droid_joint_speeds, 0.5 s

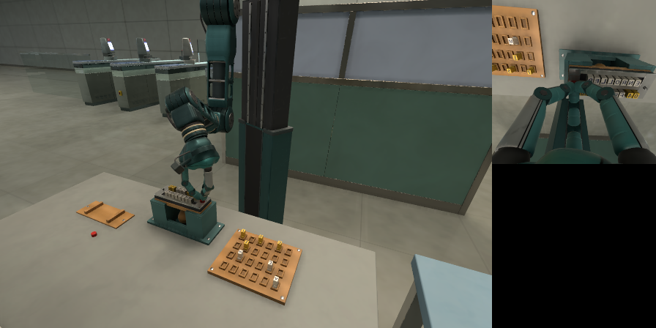R joints -38 0 121 32 -94 134, 293 240 128, 0 0 -100, 6 -100 0, 0, tips 0 -6 153, 7 4 153, -6 4 154. Torso joints 813. Base. Camera 526 756 486, -53 -73 -43, -81 58 2

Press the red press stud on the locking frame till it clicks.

[0.01, -0.01, -0.05, 0.00, 0.04, -0.03, 0.97, 0.000, -0.002, 0.002, 0.004, 0.002, 0.004, -0.004, 0.002, 0.004, -0.001, 0.000, 0.000, 0.000]
